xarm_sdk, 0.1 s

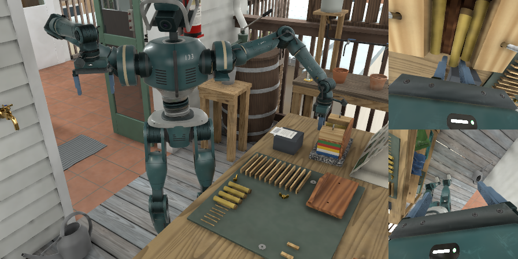R 351 -300 444, 0 0 -100, 0 -100 0, 110. L 141 684 121, 2 2 -100, 81 -59 0, 29. Base. Camera 1578 -11 920, -88 5 -47, 7 100 -3
right.set_servo_cartesian([350.6, -299.6, 444.2, -180.0, 0.0, 0.0])
right.set_gripper_position(850)
left.set_servo_cartesian([141.2, 684.3, 121.5, 179.8, -1.3, 54.0])
left.set_gripper_position(221)
base.move(0.0, 0.0, 0.0)

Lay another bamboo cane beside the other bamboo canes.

right.set_servo_cartesian([350.5, -299.7, 444.2, -180.0, 0.0, 0.0])
left.set_servo_cartesian([140.5, 682.9, 121.5, 179.9, -2.0, 54.0])
left.set_gripper_position(260)
